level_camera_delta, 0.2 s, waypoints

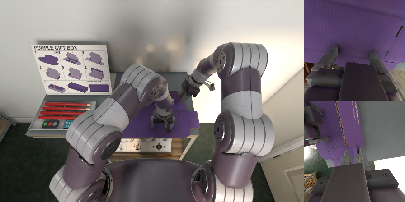R 167 648 479, -28 96 2, 0 -2 100, 26. L 55 753 363, 0 100 0, 100 0 0, 92. Base. Head 0 55. Camera 768, 0 82 57, 100 0 0

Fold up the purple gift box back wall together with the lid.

R501515509499499517499 L499508499499500502501 B500500500 E500500
